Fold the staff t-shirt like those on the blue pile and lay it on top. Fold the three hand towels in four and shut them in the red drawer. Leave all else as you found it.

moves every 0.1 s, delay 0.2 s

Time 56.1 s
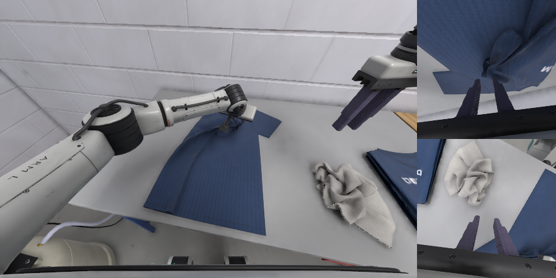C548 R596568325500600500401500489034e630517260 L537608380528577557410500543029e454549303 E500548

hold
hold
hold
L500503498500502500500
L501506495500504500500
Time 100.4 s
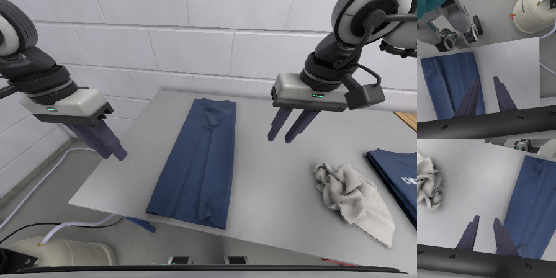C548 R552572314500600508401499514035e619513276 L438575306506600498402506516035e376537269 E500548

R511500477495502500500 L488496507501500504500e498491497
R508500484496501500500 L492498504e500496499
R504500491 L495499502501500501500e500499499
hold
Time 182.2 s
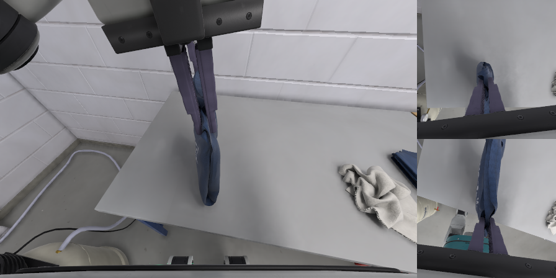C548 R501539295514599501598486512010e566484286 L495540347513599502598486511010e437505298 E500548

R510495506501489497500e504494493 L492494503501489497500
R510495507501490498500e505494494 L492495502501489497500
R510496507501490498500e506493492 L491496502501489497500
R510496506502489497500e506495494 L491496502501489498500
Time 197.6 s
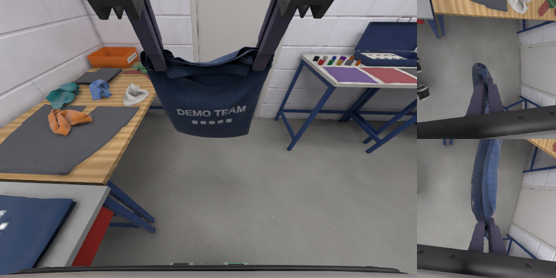C548 R528530334499591542499458591009e595488281 L475530332499591542500458591008e408496284 E500548

B513501544
R499500501 L499500501 B514501550
B516501555
B517501560
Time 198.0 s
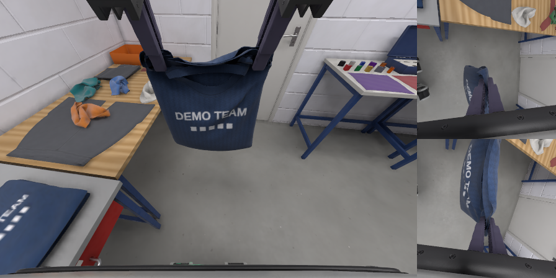C548 R527529334499591542499458591009e595488280 L475530332499591542500458591008e408496285 E500548

R500500500 B518501564
R499500500500499500500 L499500500 B519501568
B521501572
L499500500500499500500 B522501576
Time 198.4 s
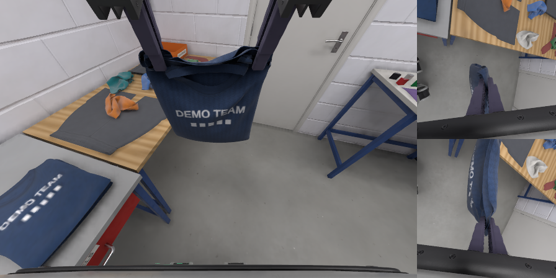C548 R527530334499591542499458591009e595488280 L475530333499591542500458591008e408496285 E500548

B522502578
B522502580
B523502582
B523502583
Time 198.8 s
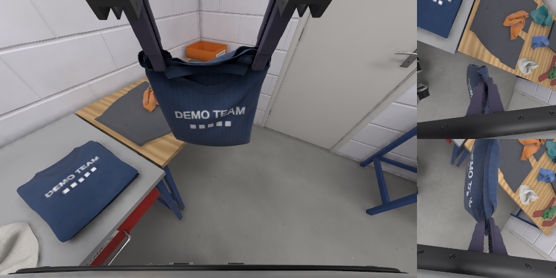C548 R527530334499591542499458591009e595488280 L475530333499591542499458591008e408496284 E500548

B524502583
B524502583
B523501582
B522501581
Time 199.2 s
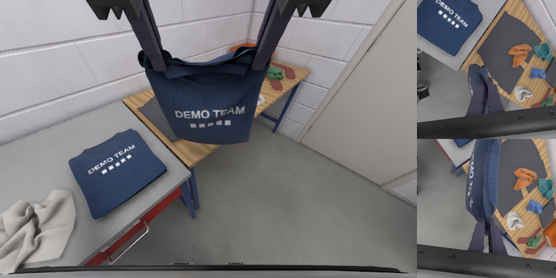C548 R527530334499591542499458591009e595488280 L475530333499591542499458591007e408496284 E500548

B522502579
B522502576
B521501573
B520501570
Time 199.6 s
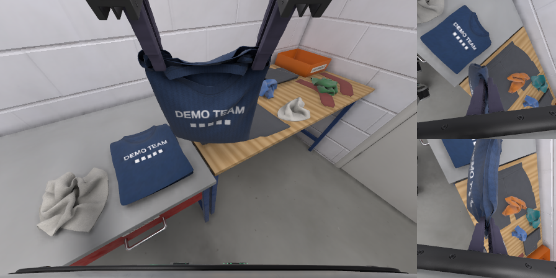C548 R527530334499591542499458591009e595488280 L475530333499591542499458591007e408496285 E500548

B519501566
B517501562
R500500500 B516501557
L501499499 B514501551
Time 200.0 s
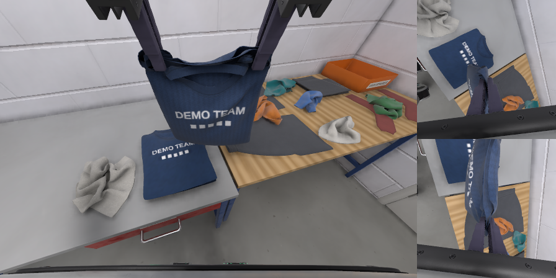C548 R527530334499591542499458591009e595488280 L475530333499591542499458591007e408496285 E500548

B513501546
B511500540
B510500534
B508500527
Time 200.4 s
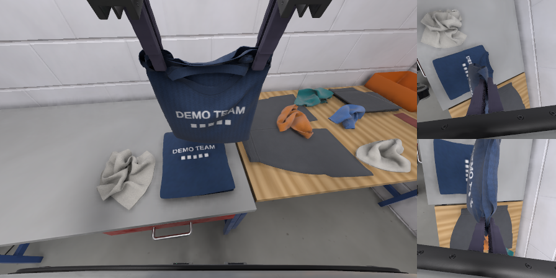C548 R527530334499591542499458591009e595488280 L475530332499591542499458591007e408496285 E500548

R501499500 B506500520
B504500513
R502500499 L501500500 B502500507
L501500500
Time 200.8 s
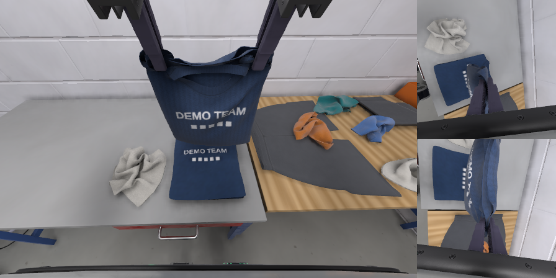C548 R527530334499591542499458591009e596488280 L475530332499591542499458591007e409496284 E500548

hold
hold
hold
hold
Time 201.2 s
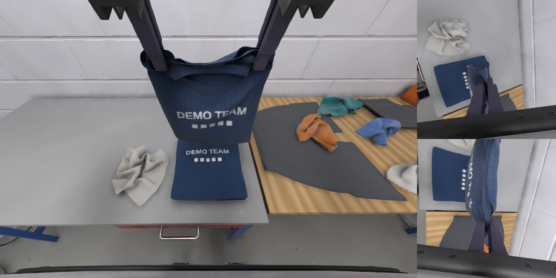C548 R528530334499591542499458591009e596488280 L475530333499591542499458591007e409496285 E500548

hold
hold
hold
L500500500
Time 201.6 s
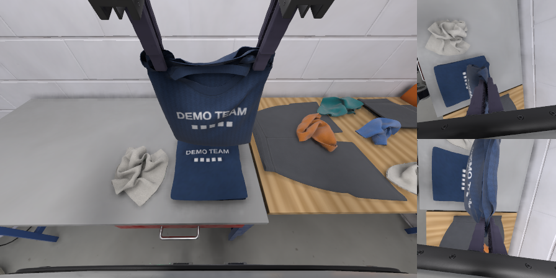C548 R528530334499591542499458591009e596488280 L475530333499591542499458591007e409496285 E500548

hold
hold
hold
hold
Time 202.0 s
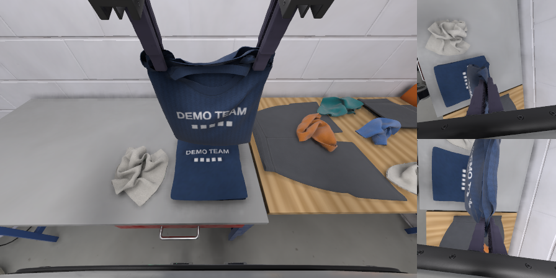C548 R528530334499591542499458591009e596488280 L475530333499591542499458591007e409496285 E500548

hold
hold
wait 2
R500501495 L500500495
R500501490499500500500 L499501490499500500500
